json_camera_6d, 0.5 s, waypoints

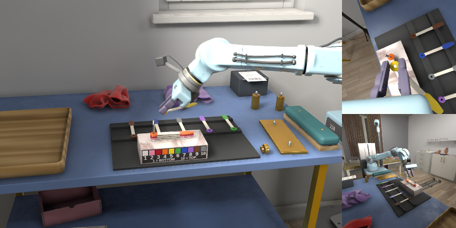R -18 -21 1039, -67 66 33, 4 -41 91, 19. Camera 547, 1 -91 -41
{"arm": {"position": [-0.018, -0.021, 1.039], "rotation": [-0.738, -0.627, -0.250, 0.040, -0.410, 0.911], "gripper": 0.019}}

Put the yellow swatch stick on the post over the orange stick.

{"arm": {"position": [-0.021, -0.009, 1.014], "rotation": [-0.663, -0.749, 0.024, 0.439, -0.362, 0.822], "gripper": 0.013}}
